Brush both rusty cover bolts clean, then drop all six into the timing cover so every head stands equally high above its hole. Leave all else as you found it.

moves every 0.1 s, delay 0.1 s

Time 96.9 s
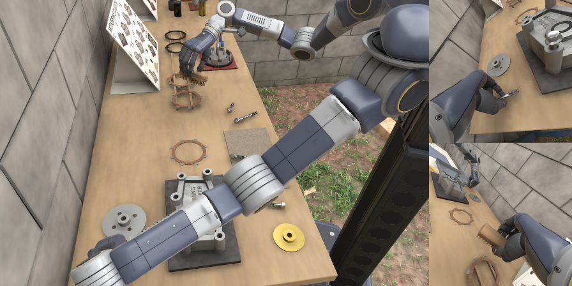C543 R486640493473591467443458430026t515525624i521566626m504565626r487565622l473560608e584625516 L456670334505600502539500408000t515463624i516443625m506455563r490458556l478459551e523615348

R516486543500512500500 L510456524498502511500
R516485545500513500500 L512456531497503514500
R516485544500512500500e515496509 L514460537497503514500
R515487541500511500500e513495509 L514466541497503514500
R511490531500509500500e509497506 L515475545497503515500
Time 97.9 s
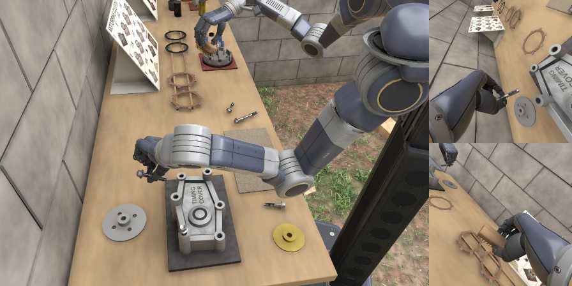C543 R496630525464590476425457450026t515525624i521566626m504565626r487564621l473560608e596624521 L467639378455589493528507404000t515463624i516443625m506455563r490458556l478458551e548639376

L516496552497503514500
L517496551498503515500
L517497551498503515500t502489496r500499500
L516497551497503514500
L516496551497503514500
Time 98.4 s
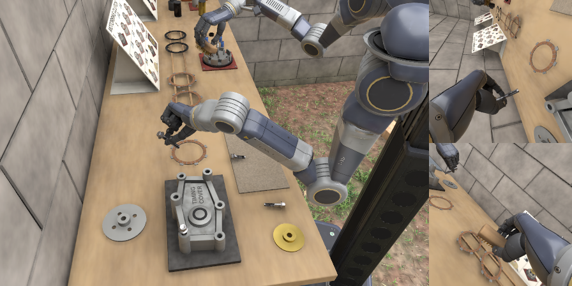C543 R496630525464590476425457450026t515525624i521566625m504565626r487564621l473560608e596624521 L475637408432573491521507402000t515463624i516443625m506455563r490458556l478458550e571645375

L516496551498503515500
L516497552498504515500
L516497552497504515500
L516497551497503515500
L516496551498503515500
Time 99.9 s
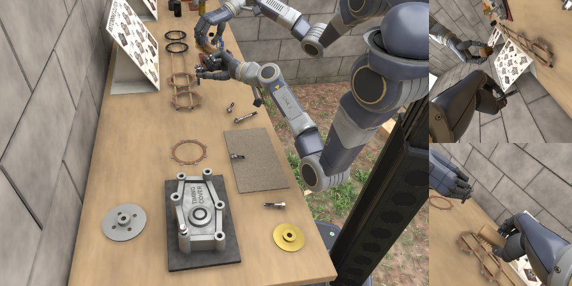C543 R496630525464590476425457450026t515525624i521566625m504565626r487564621l473560608e596624521 L492631476401516496505501400000t516463624i516443625m506455563r490457556l478458550e572644383

hold
hold
hold
R500499498 L500499497
R500499497t502530489r500496499 L500500496
L500500497
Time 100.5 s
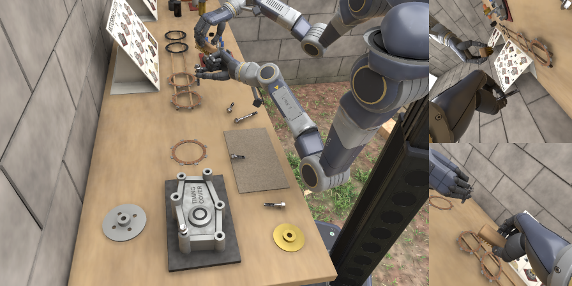C543 R496630525464590476425457450026t515525624i521566625m504565626r487564621l473560608e596624521 L492631475401516496504501400000t516463624i516443625m506455563r490457556l478458550e572644383

hold
hold
hold
B499499504
B498496513
B497493523
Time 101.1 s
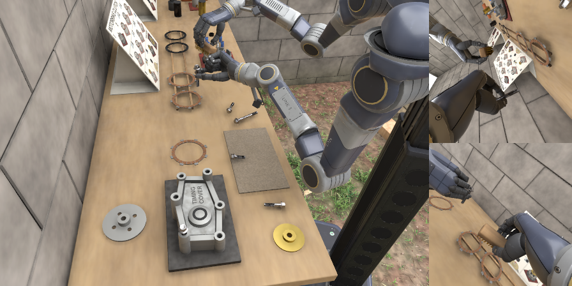C543 R495630524464590476425457449026t515525624i521566626m504565626r487565622l473560608e595624521 L491631474401516495505501400000t516463624i516443625m506455563r490457556l478458550e572644383

B496490533
B495487543
L501499499 B494485552
B493483559
B492481565
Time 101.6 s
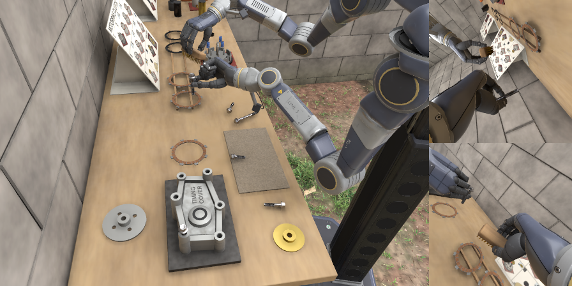C543 R484630510469590470434457438026t515525624i521566626m504565626r487565622l473560608e585624523 L488631460403516480521501402000t516463624i516443625m506455563r490457556l478458550e581644383

B491479571
B491477575
B491477577
B491477578
B491477577
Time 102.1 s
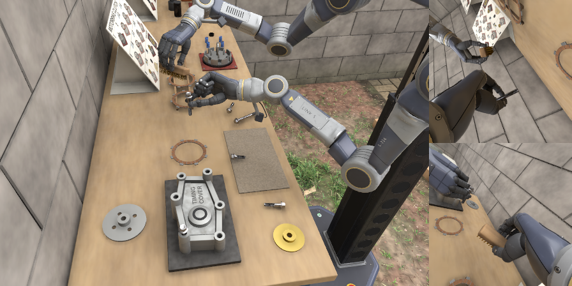C543 R470630481478590463454457422026t515525624i521566626m504565626r487565622l473560608e563624521 L488631434413516454547501412000t516463624i516443625m506455563r490457556l478458550e598644385

B492477576
B492478572
B492480567
B493482562
B494484555
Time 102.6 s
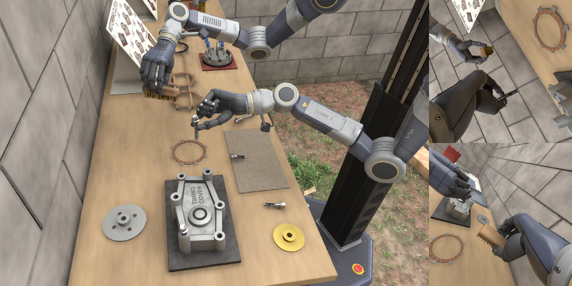C543 R464630449489590458477457413026t515525624i521566626m504565626r487565622l473560608e542624514 L494631409429516431570501428000t516463624i516443625m506455563r490457556l478458550e614644393

B494486546
B495489537
B496492527
B498495517
hold
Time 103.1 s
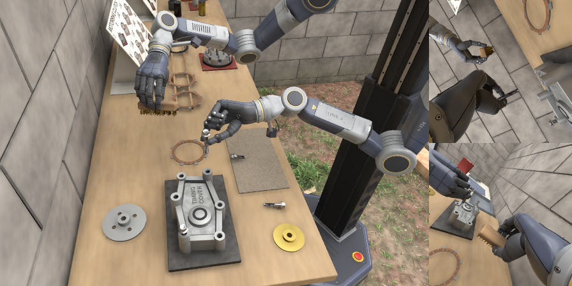C543 R465630432495590457491457410026t515525624i521566626m504565626r487565622l473560608e531624507 L500631397440516422579501439000t516463624i516443625m506455563r490457556l478458550e622644400

hold
hold
hold
hold
R502494500500503500500 L502505499
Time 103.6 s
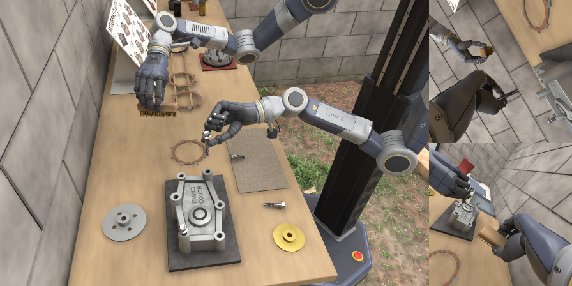C543 R465630431496590457491457410026t515525624i521566626m504565626r487565622l473560608e530624507 L500631397440516421580501440000t516463624i516443625m506455563r490457556l478458550e622644400

R502487500500506500500 L501512498
R503479499499510501500 L501519497500499500500
R503475499499513501500 L502524497
R502479500500511500500 L502521499
R502485500500507500500 L502514499
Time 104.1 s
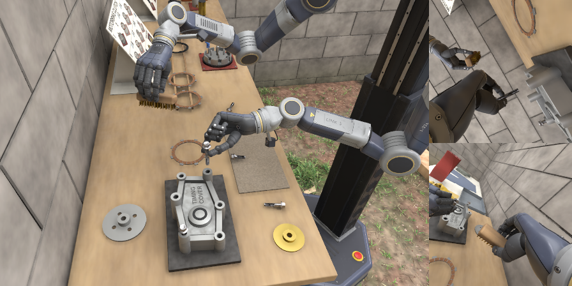C543 R465622431488590458477456413026t515525624i521566626m504565626r487565622l473560608e532626508 L500641396441516421580501440000t516463624i516443625m506455563r490457556l478458550e624644400

L501507500
hold
hold
hold
R502498500
Lt501488496i501509497
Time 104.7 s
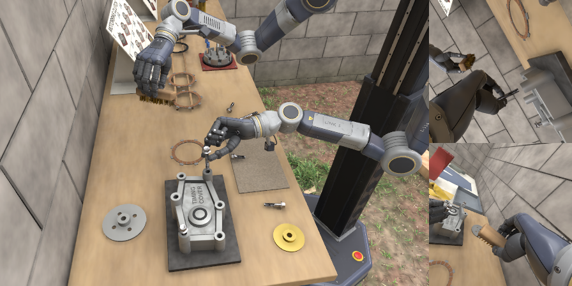C543 R465619432487590458473456414026t515525624i521566626m504565626r487565622l473560608e533626508 L500643396441516421580501440000t516463624i516443625m506455563r490457556l478458550e625644400

L502501499500500501500
L502503499499500502500
L502504499499500502500
L502504500
L502504500
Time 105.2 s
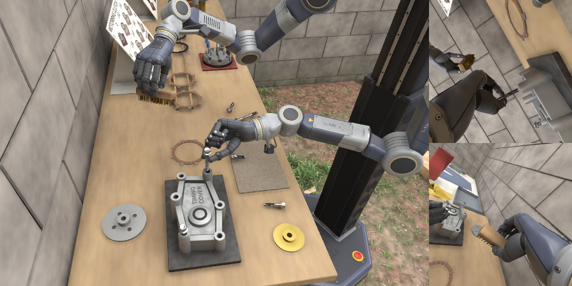C543 R465619432487590458473456414026t515525624i521566626m504565626r487565622l473560608e532625508 L500645396441514421580502440000t516463624i516443625m506455563r490457556l478458550e626645399

L502504500
L501507500
L501513500
L501515500
L502514499
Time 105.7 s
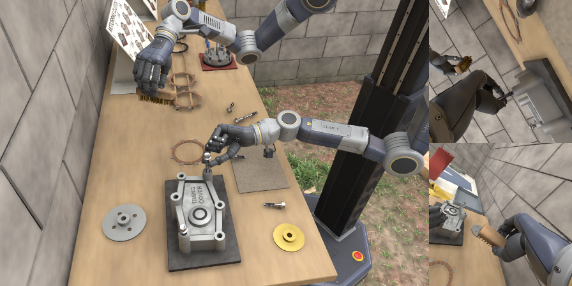C543 R465619432487590458473456414026t515525624i521566626m504565626r487565622l473560608e532625508 L500650396441514421580502440000t516463624i516443625m506455563r490457556l478458550e626645399

L502510499
L501505500
hold
hold
hold
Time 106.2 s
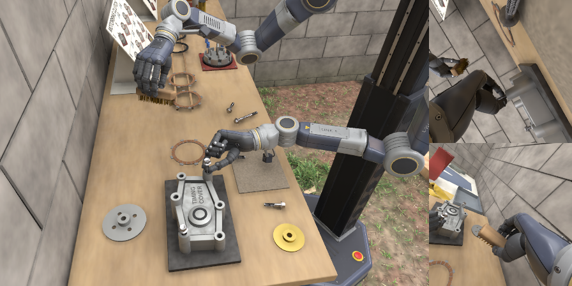C543 R465619432487590458473456414026t515525624i521566626m504565626r487565622l473560608e532625508 L500654396441514421580502440000t515463624i516443625m506455563r490457556l478458550e627645399

R498506498501499500500 Lt501494498i501505498
R494514497503498499500 L502500500t499500500i500501500
R488526494506495499500 Lt500502500i500499500
R482536493508492499500 Lt500503500i500497500
R479542492509491499500e480485490 L503493502t500504500i499496500
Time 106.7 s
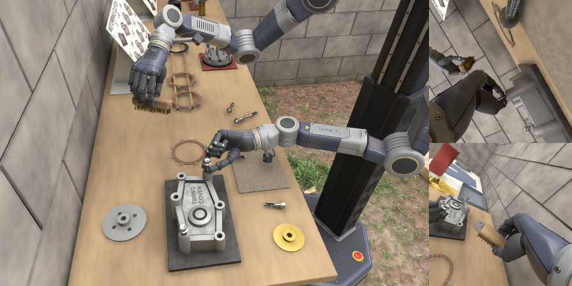C543 R459631430491593465479464409026t515525624i521566626m504565626r487565622l473560608e528623505 L501654396441514421580502440002t515465624i516441626m506455563r490457556l478458550e627645399

R479543491509492499500e478483487 L506486506501500500500t500508500i499491500m500500502r500501502l500501501
R479543492510492499500 L510483514504500497500t500510501i499490500m500503504r500502504l501502505
R480542492510491499500 L512484521507501492500m500500505r500501503l500501504
R482538493508492499500 L511491522509502490500i500497500m500502506r500501506l501502504
R485534493507494499500 L509498519510502490500t500501500m500498505l500501504
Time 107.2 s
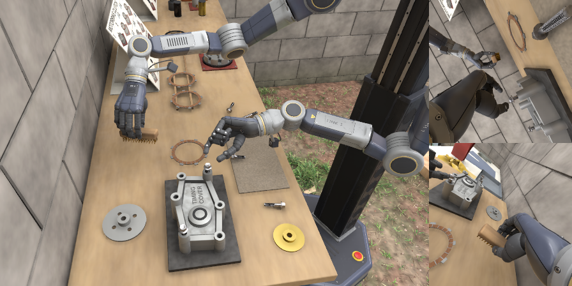C543 R448653426498598480493479402026t515525624i521566626m504565626r487565622l473560608e518614497 L504648403441525423580501440016t515475625i515430626m506456567r490459560l478460554e627645400

R489530495506495500500 L508501518511501490500m500500506r500501505l501501504
R494525497504497501500 L508501520511502489500r500500502l500500503
R498520499502499501500 L509502522512502487500r500500502
R500516500 L509502523513502487500l500500501
R502511500 L508502523513502487500m500500501
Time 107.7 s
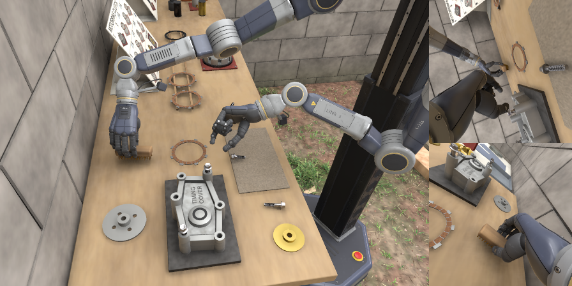C543 R443668424500599487500487401026t515525624i521566626m504565626r487565622l473560608e511605482 L508650415447553434577497437017t516475624i515430626m506457573r490460565l478461559e623644401

L508502522512502487500
R502500500501500500500 L508502521512502487500
Rt502530490i499482494m500491497r501495498 L508503521513502487500
L508503521513502487500
L508503521513502487500
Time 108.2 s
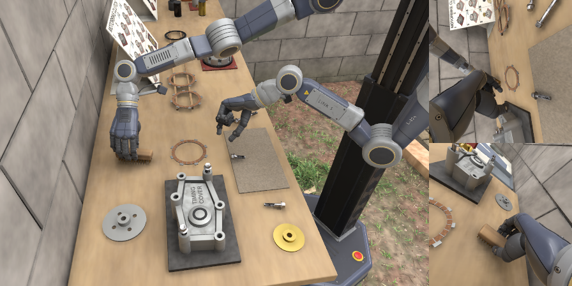C543 R443670424500599487500487401026t515525624i521566626m504565626r487564621l473560608e511604479 L513653428461578451573495432017t516475624i515430626m506457574r490459566l479461559e615642404

L507503521513502487500
Rr500497499 L507503521512502487500
L508503521512502487500
L508503521513502487500
L507504522513502488500e490494509
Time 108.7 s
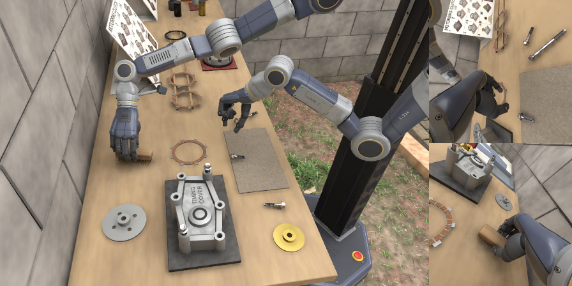C543 R443670424500599488500488401026t515525624i521566626m503565626r487564621l473560608e511604479 L517655441481595474569493428017t516475624i515431626m506457574r490459566l479461559e607639408

L507504521512502488500e491494510
L508504521512502487500
L508504521513502487500
L507504521513502487500
L507504521513502487500
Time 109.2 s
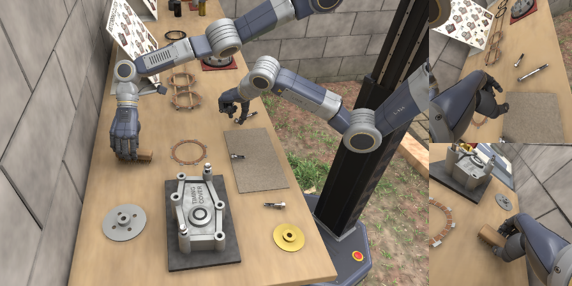C543 R443670424500599488500488401026t515525624i521566626m503565626r487564621l473560608e511604479 L521658454505600498565495424017t516475624i515431626m506457574r490459566l479461559e602635412

L507505521512502488500
L507505521512502488500
L507507521513502487500
L507511520513502488500
L506515515510501490500
